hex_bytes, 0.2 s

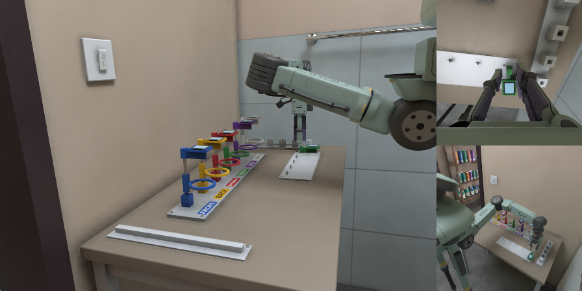R 291 260 1186, 0 100 0, 27 0 96, 27. Base. Camera 324, -1 22 97, 100 5 0

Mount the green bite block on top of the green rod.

8027FF8C0800800800C57800800800
